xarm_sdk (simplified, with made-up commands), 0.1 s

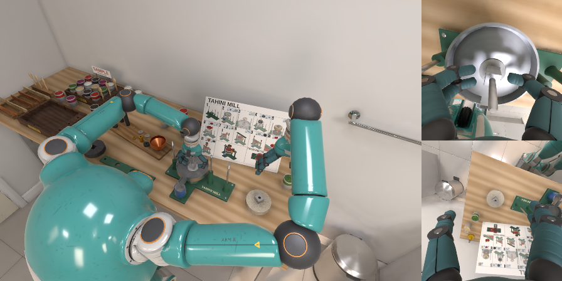R 416 -394 344, 0 -1 -100, -49 87 -1, 126, tips 0 -75 146, 12 74 147, -12 74 147. L 417 -23 90, -1 -1 -100, 29 -96 0, 50, tips 0 34 131, 12 -33 132, -12 -33 131. Base. Camera -87 -462 926, 58 40 -71, 59 -81 3
right.set_servo_cartesian([416.2, -394.5, 344.1, -179.6, 0.0, -150.7])
right.set_gripper_position(850)
right.move_thumb(0.0, -74.9, 145.6)
right.move_index(11.5, 73.6, 146.7)
right.move_middle(-11.5, 73.6, 146.7)
left.set_servo_cartesian([416.9, -23.2, 89.9, 179.8, 0.4, 16.9])
left.set_gripper_position(335)
left.move_thumb(0.0, 34.0, 130.7)
left.move_index(11.5, -32.9, 131.8)
left.move_middle(-11.5, -32.6, 131.4)
base.move(0.0, 0.0, 0.0)

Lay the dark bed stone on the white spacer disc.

right.set_servo_cartesian([416.1, -394.5, 344.2, -179.6, 0.1, -150.7])
left.set_servo_cartesian([416.9, -23.2, 110.9, 179.8, 0.4, 16.9])
left.set_gripper_position(340)
left.move_thumb(0.0, 34.1, 130.7)
left.move_index(11.5, -32.5, 132.0)
left.move_middle(-11.5, -33.1, 132.2)
base.move(0.1, 0.1, 0.0)
